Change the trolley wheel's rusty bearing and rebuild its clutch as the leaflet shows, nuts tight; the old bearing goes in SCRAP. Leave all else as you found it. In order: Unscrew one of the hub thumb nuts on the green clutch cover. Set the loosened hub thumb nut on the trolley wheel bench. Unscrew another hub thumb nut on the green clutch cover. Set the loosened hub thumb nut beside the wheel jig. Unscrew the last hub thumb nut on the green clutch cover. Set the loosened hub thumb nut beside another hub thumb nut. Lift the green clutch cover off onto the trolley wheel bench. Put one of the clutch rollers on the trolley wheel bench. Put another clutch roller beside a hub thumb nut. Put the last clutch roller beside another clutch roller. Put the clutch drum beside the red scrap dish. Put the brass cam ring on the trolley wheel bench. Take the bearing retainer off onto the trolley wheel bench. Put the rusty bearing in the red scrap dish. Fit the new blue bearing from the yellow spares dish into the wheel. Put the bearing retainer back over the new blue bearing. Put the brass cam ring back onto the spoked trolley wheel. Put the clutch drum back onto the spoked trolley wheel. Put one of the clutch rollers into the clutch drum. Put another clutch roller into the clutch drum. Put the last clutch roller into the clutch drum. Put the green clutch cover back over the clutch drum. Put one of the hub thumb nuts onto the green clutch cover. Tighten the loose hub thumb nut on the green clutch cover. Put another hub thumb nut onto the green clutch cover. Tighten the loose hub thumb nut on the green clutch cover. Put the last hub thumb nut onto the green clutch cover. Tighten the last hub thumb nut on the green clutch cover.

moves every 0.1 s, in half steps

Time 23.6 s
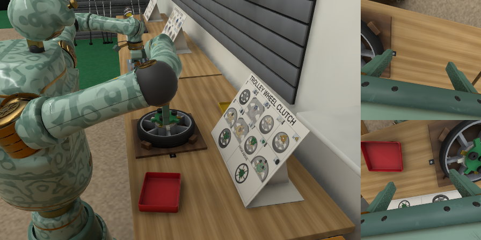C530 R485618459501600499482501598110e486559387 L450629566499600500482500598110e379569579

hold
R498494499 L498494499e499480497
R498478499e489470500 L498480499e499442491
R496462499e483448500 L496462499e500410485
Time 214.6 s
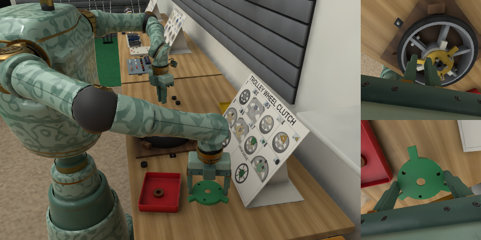C530 R518649407501600500600499493089e459565374 L481641527500600500569500428018e461573596

R455474629 L516516627500414500507
R454482632 L516520627502414501500
R457480631 L516522627502414501505
R457480631502500501500 L516524627500414500500
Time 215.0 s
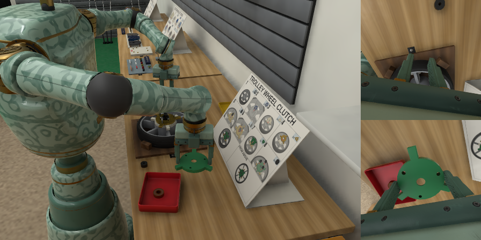C530 R508645434500600499600500493089e465562383 L484645554500600500599500485030e443572610

R455482629 L517524625500416500505
R455482631 L517524625500416500500
R455482631 L517528621500418500500
R455482629 L513546598502428501500
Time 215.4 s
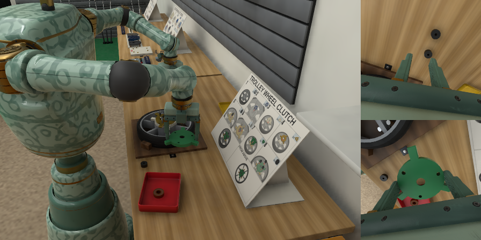C530 R499641462500600499600500493089e472562400 L488651581500600499589501546035e430571616

R455484629 L509560570502442501500
R458486628 L506556535501466498500
R456490627 L502542512501484498503
R457492620 L499522502501494498500
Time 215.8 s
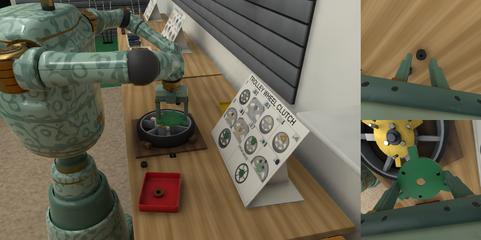C530 R490638490500600499600500493089e475562422 L490662591500600500571500570035e431573616

R461496609 L501506498
R473510580
R483522547
R494520519
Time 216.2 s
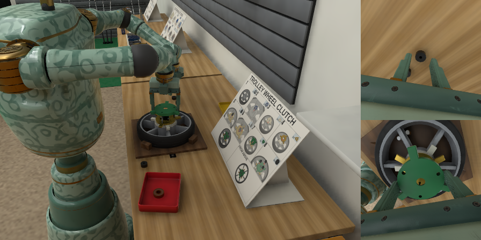C530 R484640508500600499600500493089e473565439 L490663591500600500571500571038e431574616

R499514504
hold
hold
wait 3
R499500497
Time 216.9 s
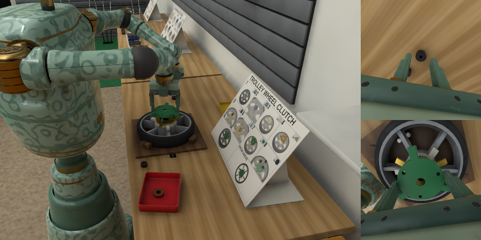C530 R483642508500600500600500493089e473567439 L490663591500600500571500570038e431574616

hold
hold
hold
R498500499
R498504499
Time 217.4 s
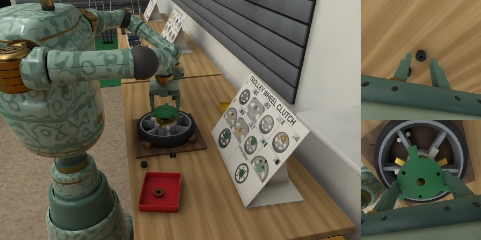C530 R483643508500600500600500493089e473567439 L490663591500600500571500570038e431574616

R498508499
R498510499
R500510500
R500508500
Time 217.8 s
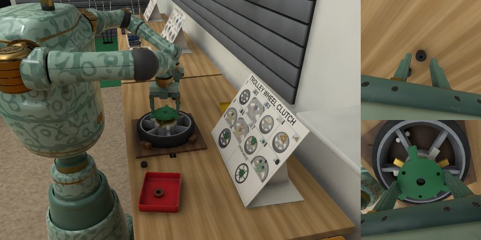C530 R483645508500600500600500493089e473568440 L490663591500600500571500570038e431574616

hold
hold
hold
R499510497
R499520497
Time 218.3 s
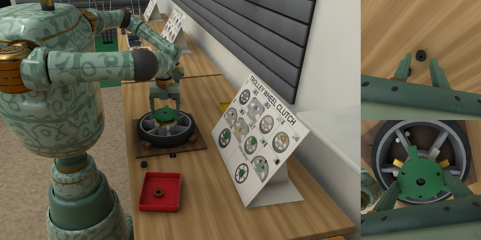C530 R483646508500600500600500493089e473569440 L490663591500600500571500570038e431574616

R500520500
R500514500
R498508499
hold
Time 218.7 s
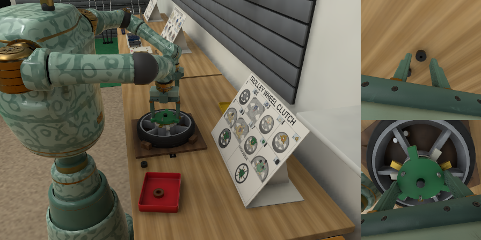C530 R483649508500600499600500493089e473571440 L490663591500600500571500570038e431574616

hold
R498502499502500501512
hold
R500502500500500500500
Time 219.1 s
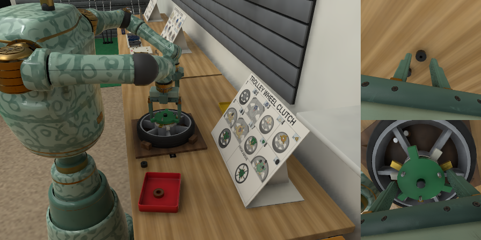C530 R483650508500600500600500493101e473571440 L490663591500600500571500570038e431574616

hold
R498498499
hold
hold
hold
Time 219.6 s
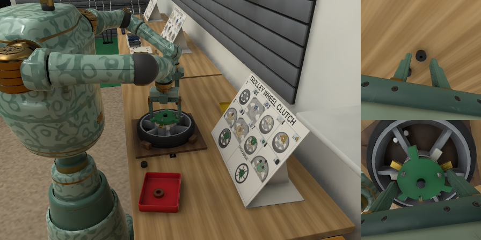C530 R483650508500600500600500493101e473571440 L490663591500600500571500570038e431574616

L498512499
L500524500
L500524500
L500518500
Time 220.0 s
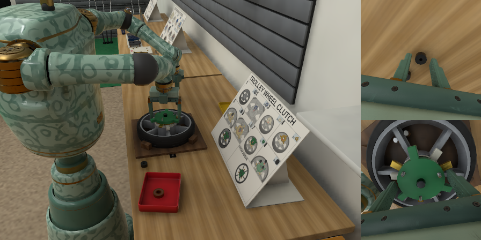C530 R483650508500600500600500493101e473571440 L490667591500600500571500570038e432575615

hold
L498502499
hold
hold
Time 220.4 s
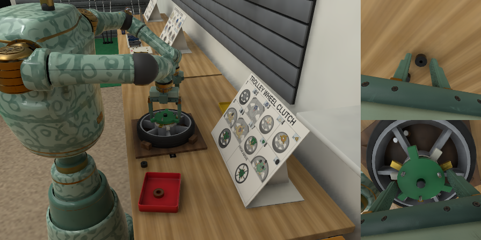C530 R483650508500600500600500493101e473571440 L490669591500600500571500570038e433576615

L500498500500500500462
hold
hold
hold
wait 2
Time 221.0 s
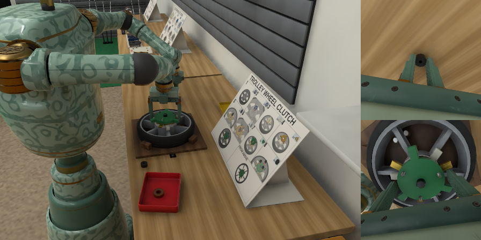C530 R483650508500600500600500493101e473571440 L490668591500600500571500570022e433576615

R500474500 L498490499
R498450495 L499476497500496500500
R488448465500498500500 L498442495500478500500
R477460433500496500500 L495416485499458502500
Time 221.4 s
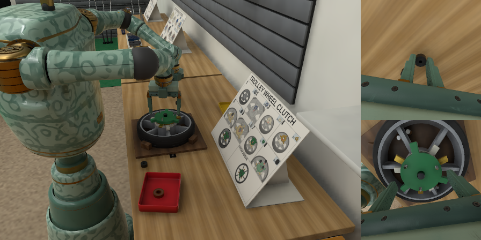C530 R482642505500600500600500494101e474566436 L490663591501600500566500575022e431573616

R468476401500494500500 L491412451499444502500
R461494381500494500482 L487426418501436503500e512480498
R459512376499494502500 L484448395501436503500
R458526378499494502462 L481468385499440502500
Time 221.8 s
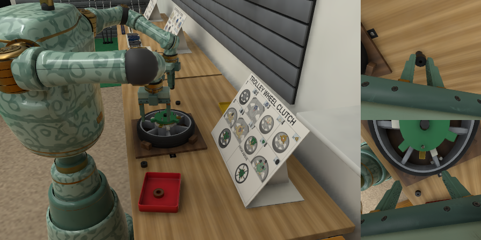C530 R475640482501600500600499498083e474561413 L488647576500600501527499596022e432569616

R458544382499494502500 L479478380497442501500
R461558392499494502485 L481478380498444499500
R470570417 L481478380500444500500e576496459
R479576444497498501500 L481478380499444502500e585490448
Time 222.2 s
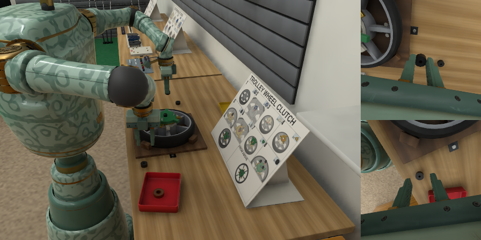C530 R467652460500600501600500502038e470566394 L483642550500600501485499599022e446570609

R488564470 L480478382497442501500
R494546487 L480480382498444499500
R497522497500498500500 L481486391498448499500
L484492403498454499500
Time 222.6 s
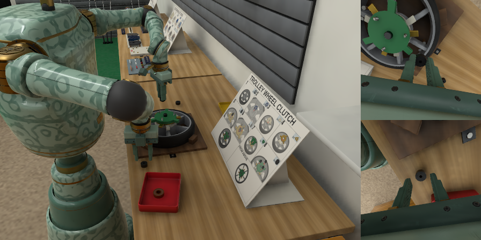C530 R466662456500600500600500503038e469572393 L479639525500600501447499585022e464567593

R500500500500500500500 L489506431497464501500
L492520460499476502500
L498520484
L500512496498498499500
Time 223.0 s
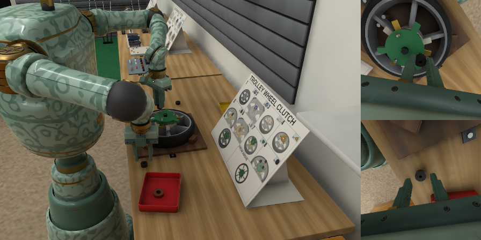C530 R466662456500600500600500503038e469572393 L478641515499600501433499574022e471568584

L500506500
hold
hold
hold
L498502499
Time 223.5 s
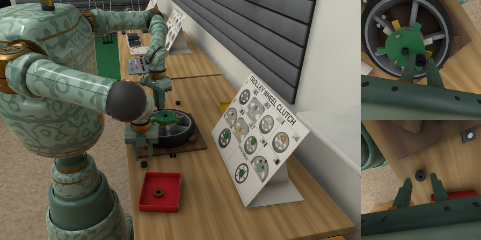C530 R466662456500600500600500503038e469572393 L478642515500600500433500574022e470569584

L498506499
L498510499
L500512500
L499514502
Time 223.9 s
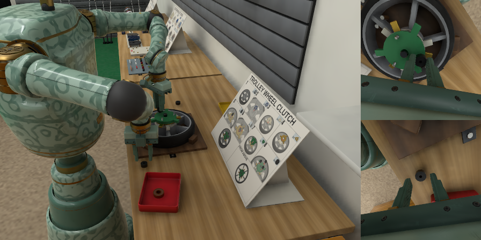C530 R466662456500600500600500503038e469572393 L478644514500600500433500574022e470570584

L499512502
hold
hold
hold
L501508503501544498500
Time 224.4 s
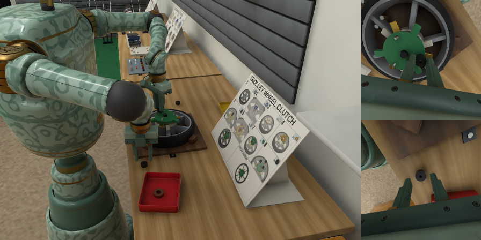C530 R466662456500600500600500503038e469572393 L477645514500600500433500574022e470571584

L501508503501590498500
L502508501500608500500
L502508501500610500500
L502508501500610500500
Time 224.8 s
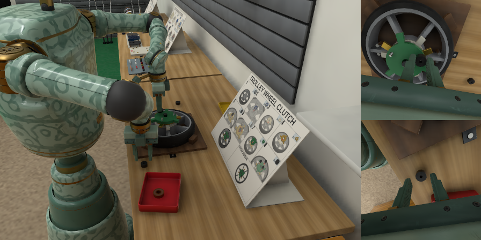C530 R466662456500600500600500503038e469572393 L477645515500600500498500600022e470573585

L503508499501610498500
L501508498501610498500
L501508496500610500500
L501508496500612500500
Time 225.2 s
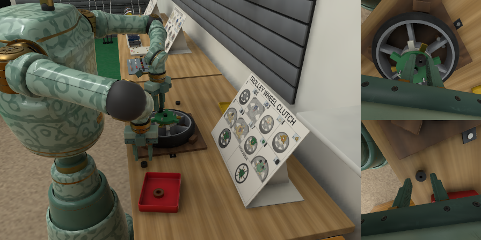C530 R466662456500600500600500503038e469572393 L477645515500600500571500570022e469575585

L501508496500612500500
L500508496500610500500
L500508494500610500500e496524500
L498508493500610500500e496524500
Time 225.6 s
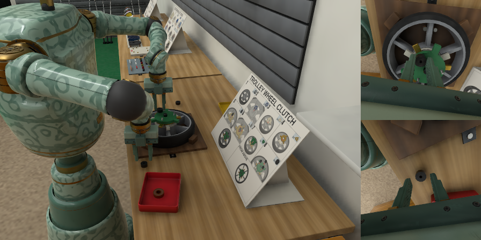C530 R466662456500600500600500503038e469572393 L478645515500600501600500497022e468578585

L498508495498610499500e494524500
L496508494498612499500
L496508494500612500500
L496508494500610500500
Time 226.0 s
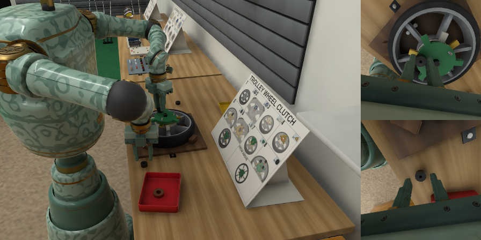C530 R466662456500600500600500503038e469572393 L478645515500600501566500425022e468581586

L495508496499610502500
L495508496499612502500
L493508495499610502500
L494508498499610502500
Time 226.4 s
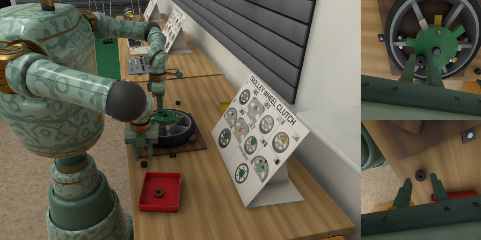C530 R466662456500600500600500503038e469572393 L478645515501600500491500400022e467584586

L494508498500610500500
L494508500502612501500
L494508500502612501500
L496508500502610501500
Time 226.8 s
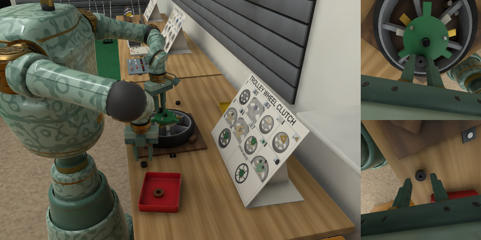C530 R466662456500600500600500503038e469572393 L478645514501600500421500438022e466586586

L496508500502610501500
L497508501502612501500e490524498
L497508501502604501510e490524498
L497508501502566501508
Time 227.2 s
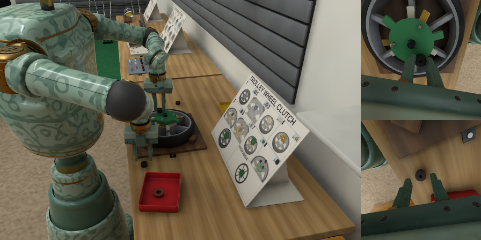C530 R466662456500600500600500503038e469572393 L478645514500600500401500513027e464590586

L499506502500524500500
hold
L498498499500492500500
L498498499500454500500
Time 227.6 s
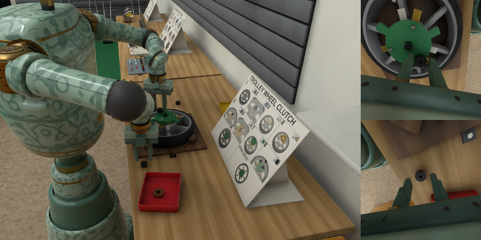C530 R466662456500600500600500503038e469572393 L478646515500600500402500521030e464591586

L500500500500412500500
L500500500500392500500
L500498500500388500500
L497498501500388500500
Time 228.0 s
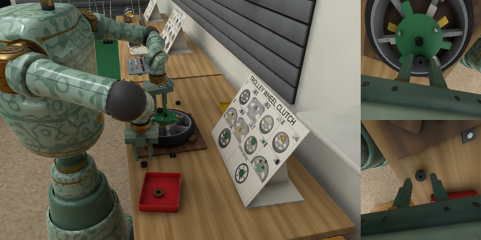C530 R466662456500600500600500503038e469572393 L478646515500600500413500451030e465588585

L497498501500386500500
L500500500498388499500
L500500500498388499500
L500498500499388502500
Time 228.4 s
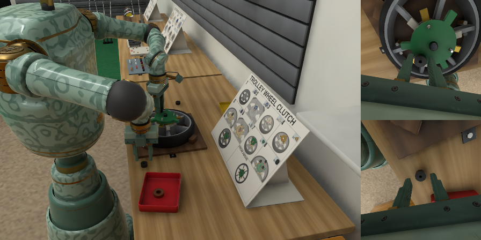C530 R466662456500600500600500503038e469572393 L478646515500600500479500402030e466584586

L498498499499388502500
L498500499500388500500e503496499
L500500500500390500500
L500498500500388500500
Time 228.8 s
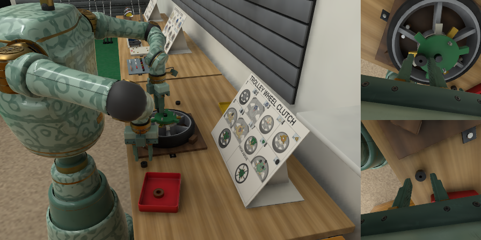C530 R466662456500600500600500503038e469572393 L478646515500600500557500418030e467583586

L500498500500386500500
L498500499500388500500
L498500499500388500500
L498498499500388500500
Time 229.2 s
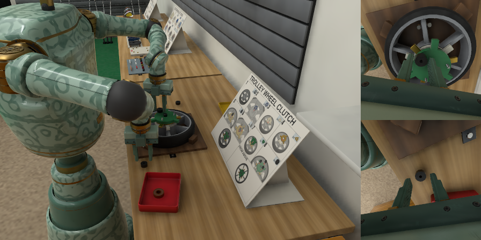C530 R466662456500600500600500503038e469572393 L478646515500600500599500488030e468579585

L497498501497388501500
L500498500497388501500
L500500500500388500500
L498500499500388500500
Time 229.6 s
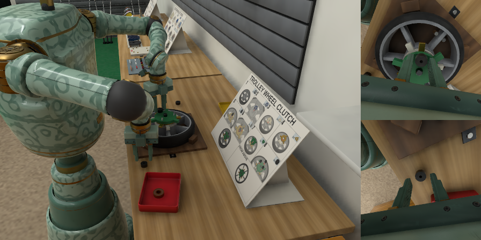C530 R466662456500600500600500503038e469572393 L478646515500600500575500566030e469576585

L498498499500388500500
L499498502499388502500
L499498502499388502500
L500500500500388500500
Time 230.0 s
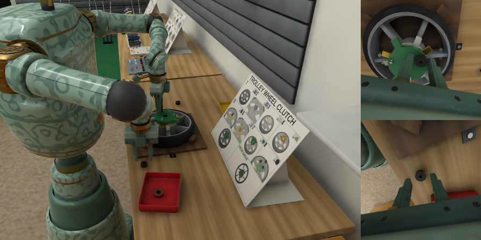C530 R466662456500600500600500503038e469572393 L478646515500600500512500599030e470573584

L498500499500396500500e502494501
L498498499498434499500
hold
L500498500500496500500
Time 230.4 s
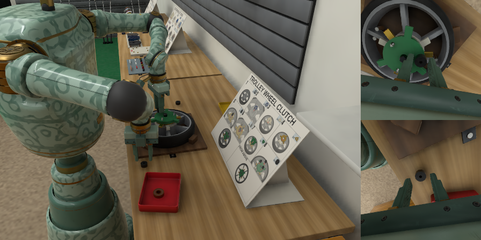C530 R466662456500600500600500503038e469572393 L478646515500600500453500588030e470572584

L500500500500500500470
hold
hold
hold
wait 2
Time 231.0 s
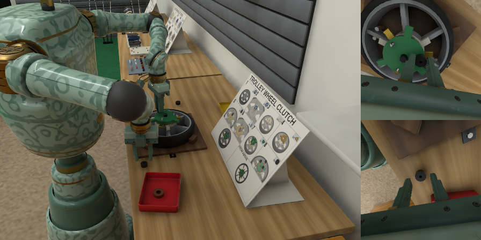C530 R466662456500600500600500503038e469572393 L478646515500600500453500588023e470572584

L500500500500546500500
L500500500500594500500
L500500500500612500500
L500500500501612498500
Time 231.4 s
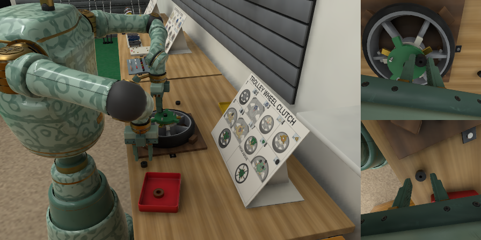C530 R466662456500600500600500503038e469572393 L478646515500600500516500599023e470574585

L501500498501612498500
L499500497500612500500
L499500497501612498500
L499500497501612498500
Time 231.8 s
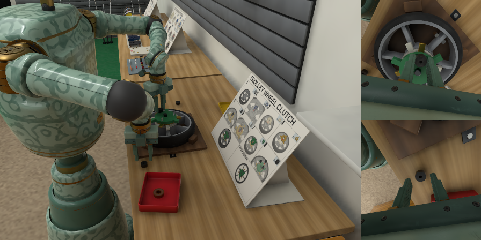C530 R466662456500600500600500503038e469572393 L478646515500600500584500554023e469576585

L499500497501612498500
L499500497500612500500e496518500
L499500497500612500500
L497500497500612500500
